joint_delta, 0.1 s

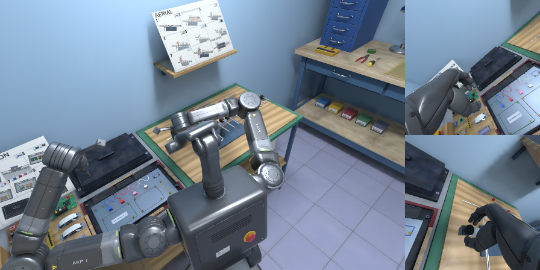R joints 123 23 -94 108 74 -91 94, 503 -31 961, 0 0 -100, 99 -16 0, 36, tips 15 22 124, 24 72 125, 7 73 126, -10 39 63, -21 39 57. L joints 152 80 -84 120 96 -104 45, 365 359 1123, 10 1 -100, -99 -9 -10, 35, tips 15 -22 124, 23 -72 125, 6 -72 125, -10 -40 66, -21 -39 60. Torso joints 170. Base. Camera -329 200 1739, 69 -31 -66, -45 -89 -6

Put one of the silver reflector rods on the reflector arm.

R513500514490516489486499t500500500i500501500m499499500r500500501l500500502 L500500500500500500500501t500500500i500500500m500501500r499500500l500500500 B500500500
